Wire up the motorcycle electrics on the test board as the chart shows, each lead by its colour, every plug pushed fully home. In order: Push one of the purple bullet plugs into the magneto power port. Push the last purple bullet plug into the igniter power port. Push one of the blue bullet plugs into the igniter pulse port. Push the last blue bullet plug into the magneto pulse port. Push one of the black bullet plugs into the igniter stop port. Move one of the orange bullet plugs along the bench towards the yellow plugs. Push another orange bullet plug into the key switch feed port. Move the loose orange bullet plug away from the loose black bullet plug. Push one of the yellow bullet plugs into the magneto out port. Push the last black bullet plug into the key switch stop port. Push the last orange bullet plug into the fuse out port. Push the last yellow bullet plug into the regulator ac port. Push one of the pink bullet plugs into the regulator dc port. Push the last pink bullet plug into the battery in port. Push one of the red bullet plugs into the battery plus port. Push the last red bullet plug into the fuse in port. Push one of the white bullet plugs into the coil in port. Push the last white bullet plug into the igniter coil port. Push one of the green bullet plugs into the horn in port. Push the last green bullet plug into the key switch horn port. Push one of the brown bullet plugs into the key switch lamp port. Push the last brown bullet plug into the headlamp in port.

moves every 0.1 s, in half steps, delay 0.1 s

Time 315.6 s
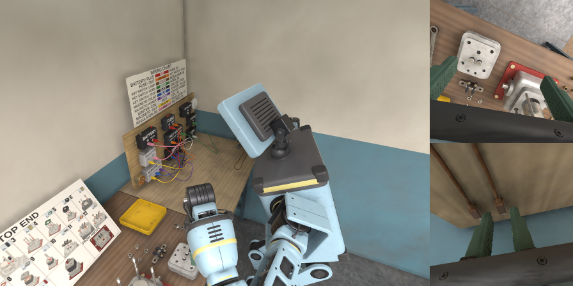C531 R570710596524578558407501537023e632648561 L497660357500600500480500402110e526634292

R502516503
R501510502500500500477
hold
R499510503
hold
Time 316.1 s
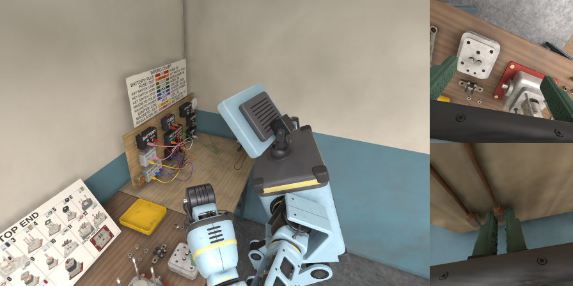C531 R571713598524576561407500537011e631648561 L497660357500600500480500402110e526634292

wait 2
R498486504497498502500
R498460504e518508490
R491432501497494502500e520508491
R482416498498484501500e513504494
R458412499500466500500e506500498
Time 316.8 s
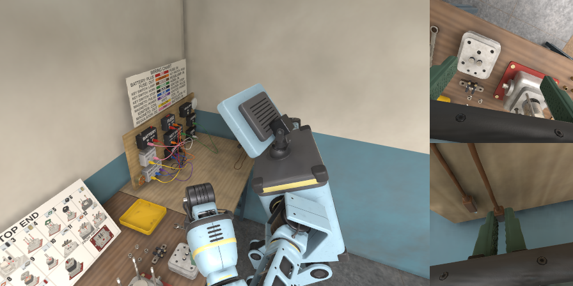C531 R570705598522577559406500534011e634649560 L497660357500600500480500402110e526634292

R438414498500452500500e498498504
R427414496500444500500e492498506
R425414496500442500500e487498509
R422414492500440500500e483498511
R419420487501440502500
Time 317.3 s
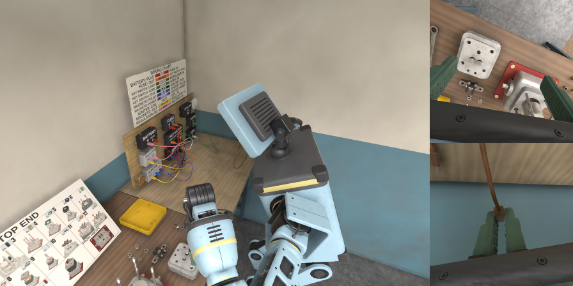C531 R554681597495578562400500492011e633648560 L497660357500600500480500402110e526634292

R413438472501444502500
R408458456500448500500
R403476445500452500500
R404492437500458500500
R406500433500462500500
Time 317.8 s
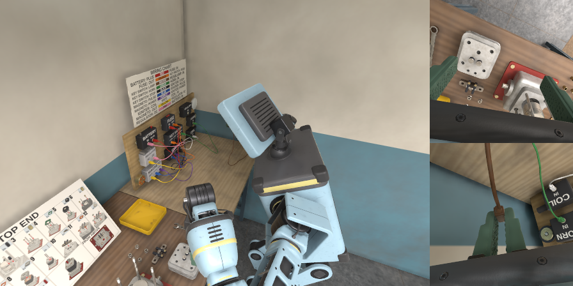C531 R529666588465578552417500444011e622645565 L497660357500600500480500402110e526634292

R409502433501462502500
R409504433500462500500
R407504435500464500500
R406506440500468500500
R408510449499472503500
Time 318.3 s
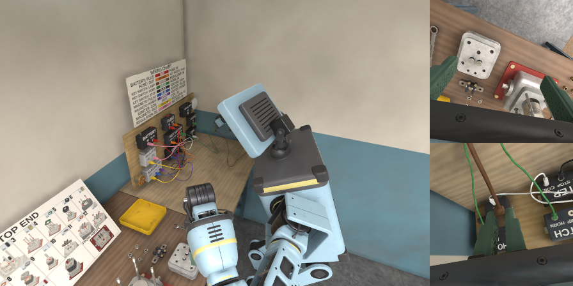C531 R503666570449578536442500418011e604641569 L497660357500600500480500402110e526634292

R407514459499476503500e426486502
R409516470501482502500e424484498
R410518481501490502500e425488493
R411524490501494502500e424496488
R412524494501496504500e431498487
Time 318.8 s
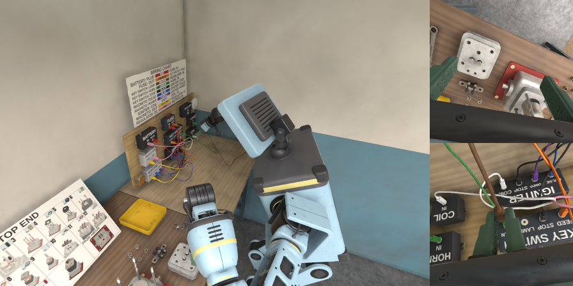C531 R478671560442578526459500409011e583637569 L497660357500600500480500402110e526634292

R417522496501496504500
R436518498
R454512500501498502500
R477506501
hold
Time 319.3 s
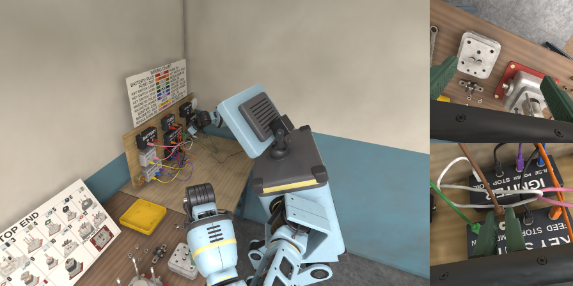C531 R458676559440576524463500407011e566637565 L496660357500600500480500402110e526634292

hold
hold
R496496508501500502500
R491494516501500504500
R488498515
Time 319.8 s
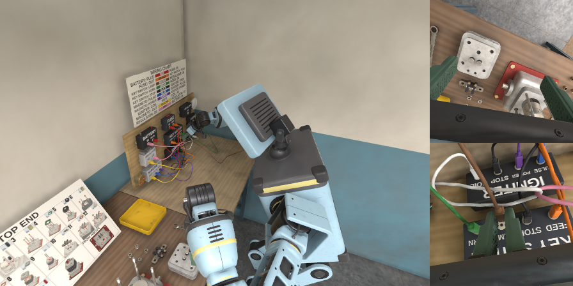C531 R457676560439576524463500407011e565637565 L497660357500600500480500402110e526634292

R486502512
R484504508
R483506507
R486504507
R487500506
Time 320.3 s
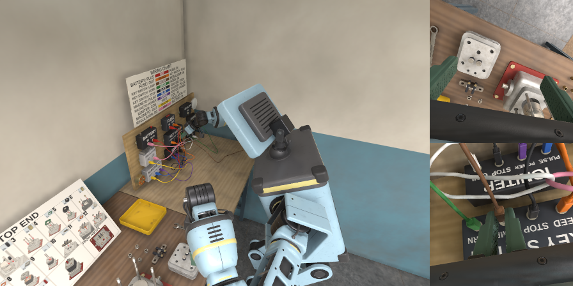C531 R453677563438575524463500407011e563638564 L497660357500600500480500402110e526634292

hold
R495498503
R497498502
hold
hold
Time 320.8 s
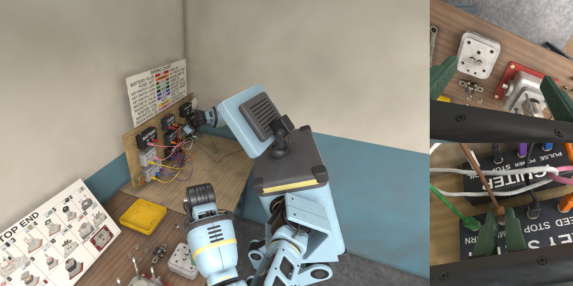C531 R451677564439575524463500407011e562638563 L497660357500600500480500402110e526634292

R491498504
R483498507502502503500
R480498509
R476498511
R482498510501500504500
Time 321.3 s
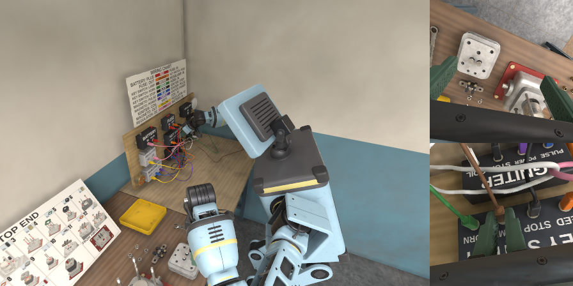C531 R450677564439575525463500407011e560638563 L497660357500600500480500402110e526634292

R484498508
hold
hold
R490498507
R497498502502500503500
R503498501501500502500
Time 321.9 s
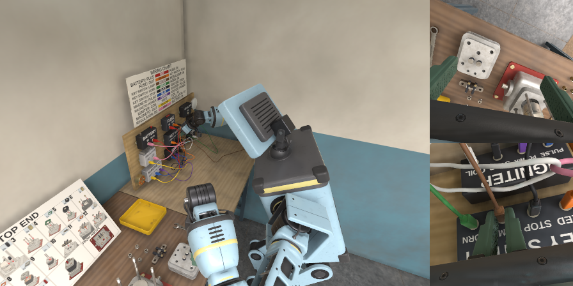C531 R450677564439575524463500407011e559638562 L497660357500600500480500402110e526634292

R506498498e507492503
hold
R506498498500500500515
hold
hold
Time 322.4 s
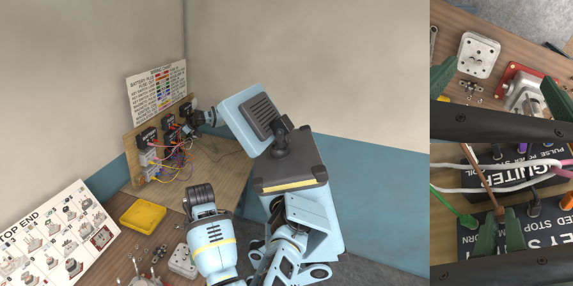C531 R450677564438575525463500407013e560637563 L496660357500600500480500402110e526634292

hold
R500498500499500498500
R505488497497500492500
R511476495495500486500
R514472493493500483500
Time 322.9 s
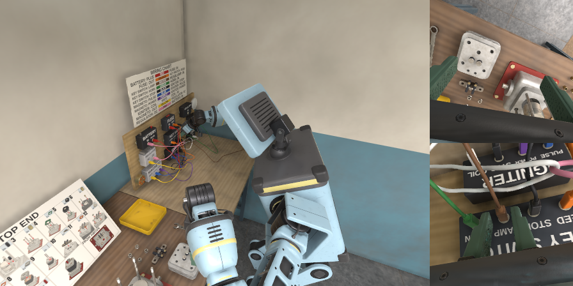C531 R451676564440577524463500407026e560637563 L496660357500600500480500402110e526634292

R516478492492500481500
R515484494492500481500
R514488495494500480503
R511490495494500485500
R508492497495500489500
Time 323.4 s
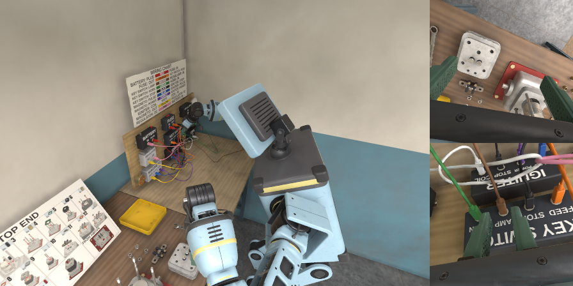C531 R455670562454587518463500407029e557633560 L497660357500600500480500402110e526634292

R504498499497500492500
R502500499
hold
hold
R524504500500506500500
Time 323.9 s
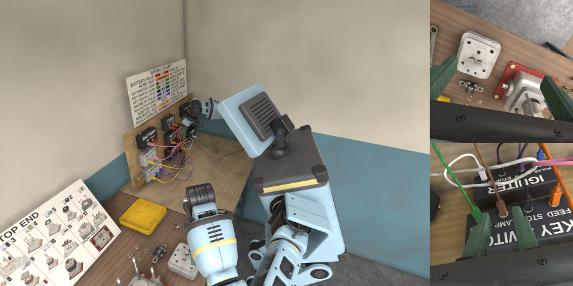C531 R456669561460590516463500407029e555632559 L497660357500600500480500402110e526634292

R553508496500512500500
R581510491500516500500
R599512489500520500500e578504534
R608514488500522500500
R610514488500524500500
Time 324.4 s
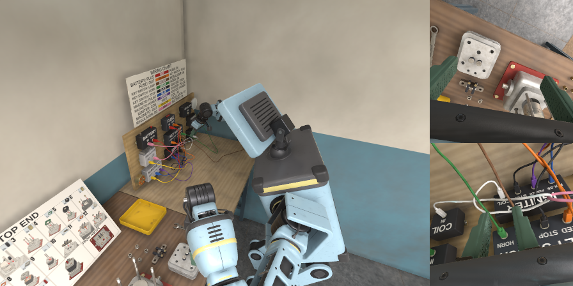C531 R475671559462590522450500413029e568633565 L497660357500600500480500402110e526634292

R611516490499526498500
R611516493499530498500
R610520503499536498500
R610524513499544498500
R599526529501552497500
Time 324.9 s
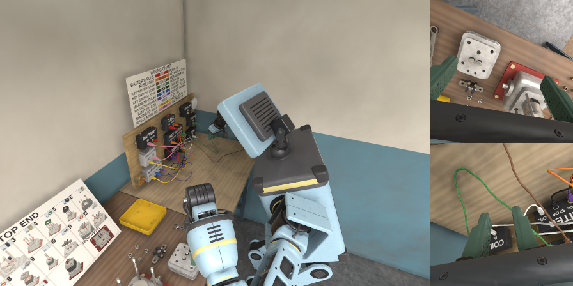C531 R505676558469590532427499431029e591638570 L497660357500600500480500402110e526634292

R587528543502560499500
R575528551500562500500
R569528552499562498500
R566528552501562497500
R568528551502562499500
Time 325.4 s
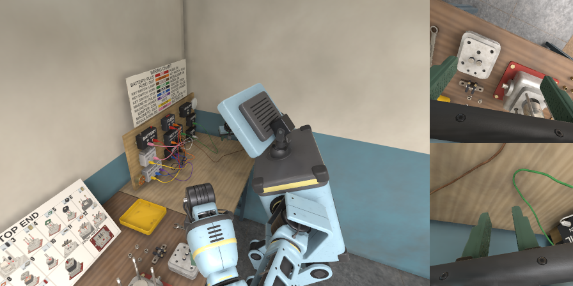C531 R528683570491590543402500481029e605642569 L497660357500600500480500402110e526634292

R571530548500562500500
R575532546500562500500e536514493
R581536542502562499500
R591538538502560499500
R593540531500556500500e555514482 Le499498498
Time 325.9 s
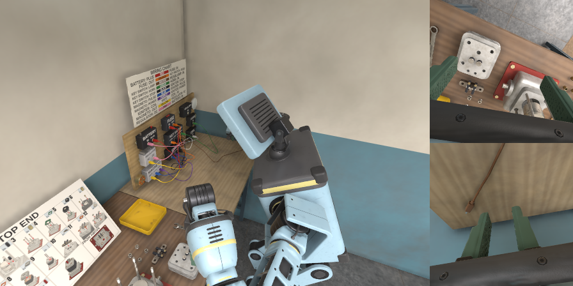C531 R549692582517589542408500538029e615644567 L496660357500600500480500402110e525635292

R588540523499550498500e554516483
R568530515500536500500e539510486
R546522507500522500500e529504490
R522510504500512500500e514500495
Re503500501
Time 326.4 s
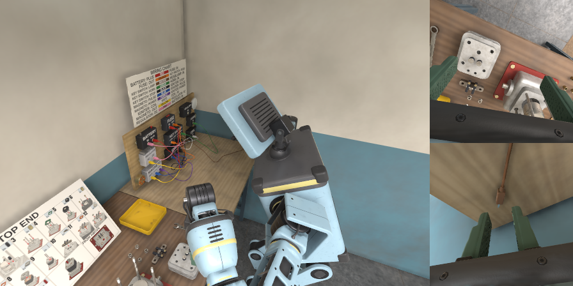C531 R568700587531589533427500568029e627647563 L497660357500600500480500402110e526634292

hold
hold
R502518503504500495500
R504536509507502493500
R506544513509504492500
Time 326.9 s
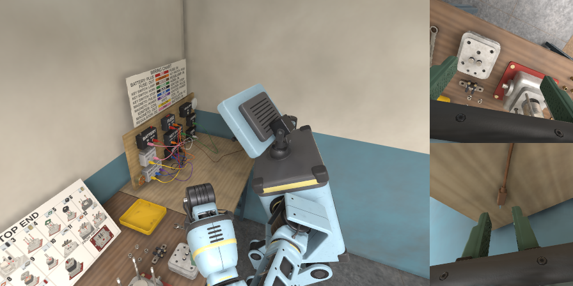C531 R568703588533588534428500569029e627647563 L497660357500600500480500402110e526634292

R507546510509504492500
R504538507
R503526505
R501514502500500500500
hold
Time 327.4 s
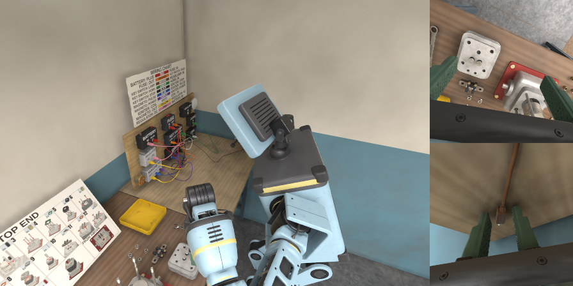C531 R570713590538584538429500571029e623646565 L497660357500600500480500402110e526634292

hold
R500500500500500500471
hold
hold
hold
hold
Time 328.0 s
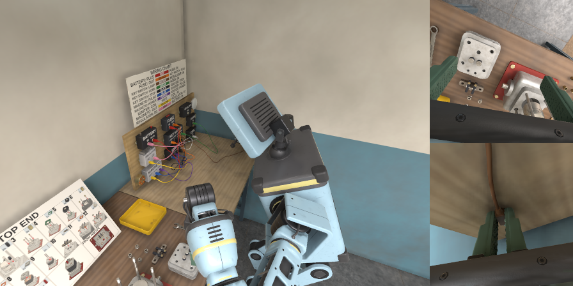C531 R570713590538584538429500571011e623646565 L497660357500600500480500402110e526634292

hold
R498476501
R496450501500498500500
R486430500500490500500e509504499
R469424504502480499500e493504500
R440430507502464499500e472498509
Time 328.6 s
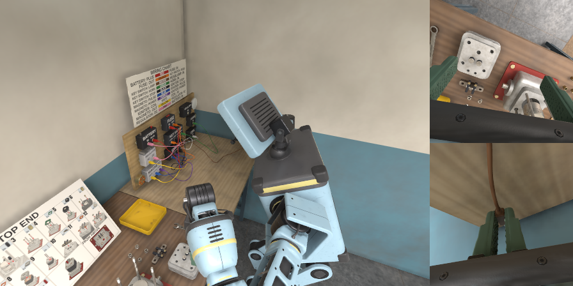C531 R568704590537585539427500568011e624646564 L497660357500600500480500402110e526634292

R411440507502450499500e457492515
R398446506502442499500
R395446506503440501500
R395446506501440502500
R395446506501438502500
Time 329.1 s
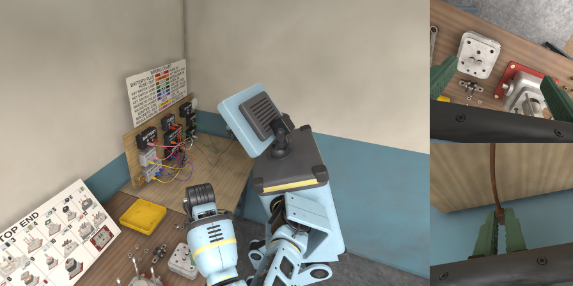C531 R545687592516584552404500529011e613644568 L496660357500600500480500402110e526634292

R394448504501438502500
R396448503501440502500
R395446501503440501500
R395446501503438501500
R396446500501438502500
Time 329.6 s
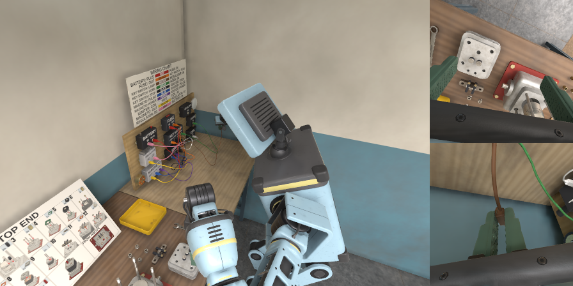C531 R516672593485583553404500472011e600640570 L497660357500600500480500402110e526634292

R396446500501440502500
R396446500501440502500e445476496 Le501500502
R398448499501440502500e438474491
R402448501502442503500e439474488
R411454500502448503500
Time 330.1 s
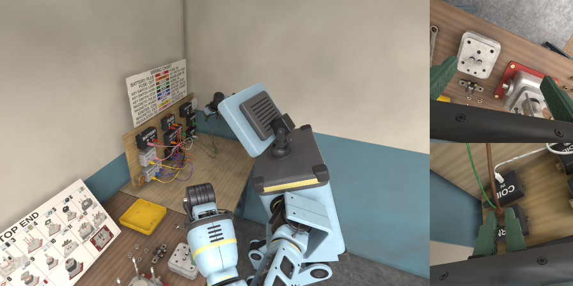C531 R487657593458583536434500425011e585634569 L496660357500600500480500402110e526634292

R432460500501460502500
R454476500500472500500
R477488501501484502500
hold
hold
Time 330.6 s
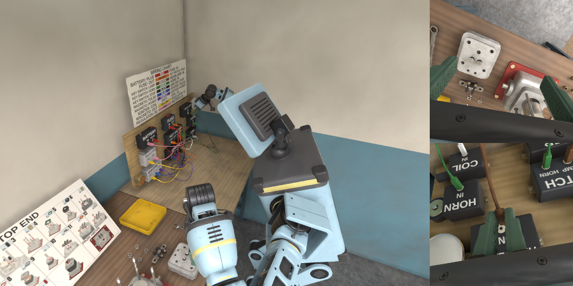C531 R471649593447582521463500407011e571630566 L496660357500600500480500402110e526634292

R502500499
hold
hold
hold
hold
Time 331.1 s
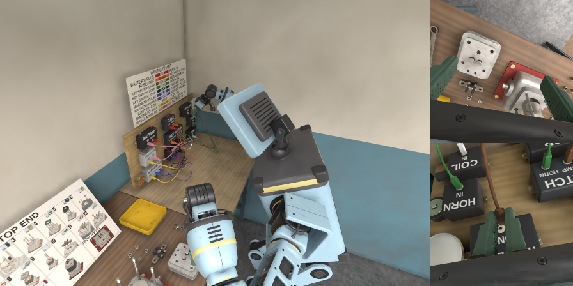C531 R471649593447582521463500407011e572630566 L496660357500600500480500402110e526634292

hold
hold
hold
R497500509501500502500
R493498519502500503500
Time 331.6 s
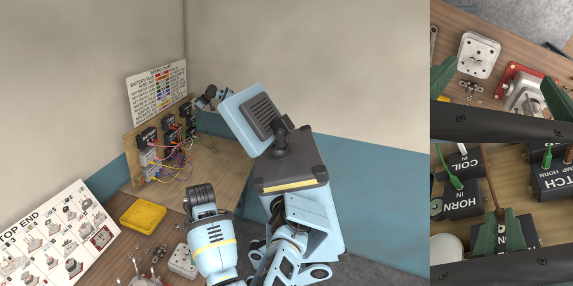C531 R471649593447582521463500407011e572630566 L497660357500600500480500402110e526634292

R488502518
R485504510
R484506508
R484506508
R483504507
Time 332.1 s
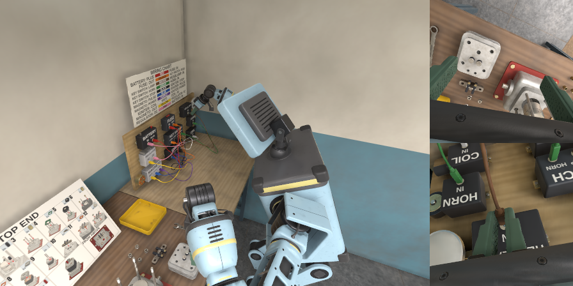C531 R468650597446581522463500407011e568630565 L496660357500600500480500402110e526634292

R486500505
R489500505
hold
hold
R487500506
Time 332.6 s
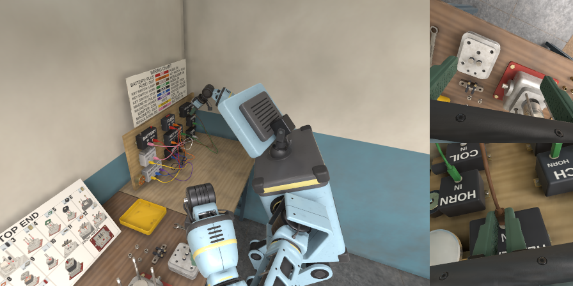C531 R467650598447582521463500407011e565630564 L497660357500600500480500402110e526634292

R483500507
R485500506501502504500
hold
hold
R498500501502500503500
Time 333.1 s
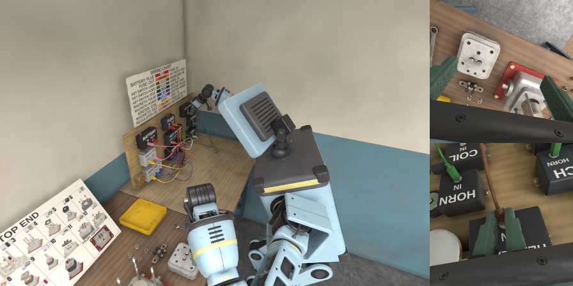C531 R466650598447582521463500407011e564630563 L497660357500600500480500402110e526634292

R509502496
R519502489501500502500
R527500482499500498500
R531498474
R534498468
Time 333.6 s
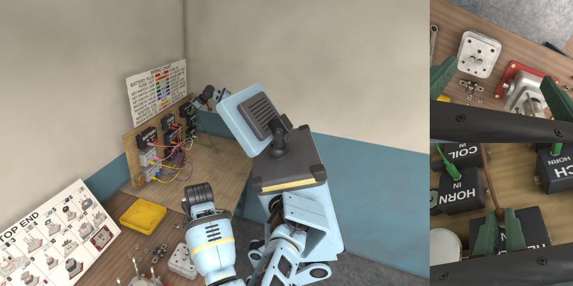C531 R467650597445581523462501407011e568631565 L496660358500600500480500402110e526634292

R519494478
R502500496
R497504502e502492499
hold
hold
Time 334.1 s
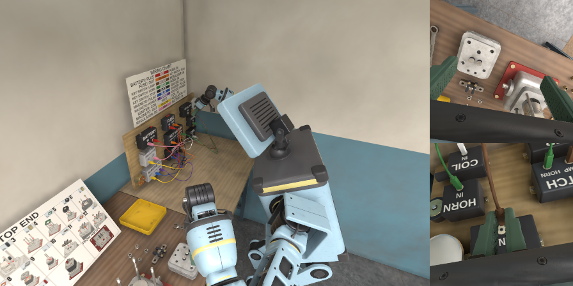C531 R471650594447582522463500407011e572630566 L496660357500600500480500402110e526634292

hold
hold
hold
hold
hold
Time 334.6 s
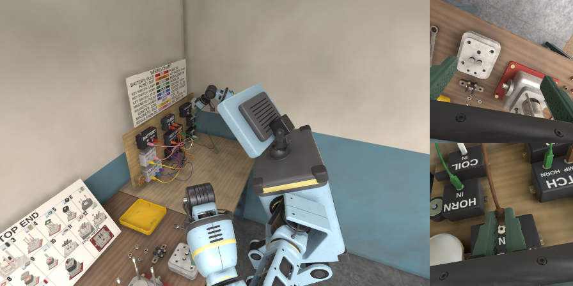C531 R471650594447582522463500407011e572630566 L496660357500600500480500402110e525635292

R497498509501500502500
R491496518501500504500
R487500516
R485504510
R484506508
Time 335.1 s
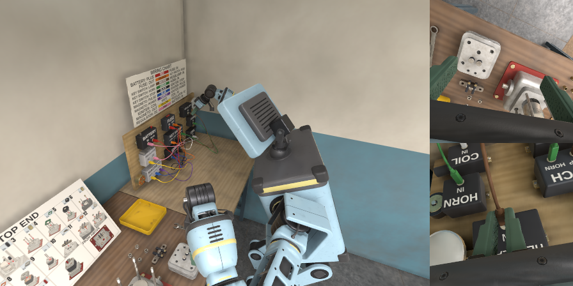C531 R469649597445581522463500407011e570630566 L497660357500600500480500402110e525635292

R484506508
R480504509
R476504511
R475504510
hold
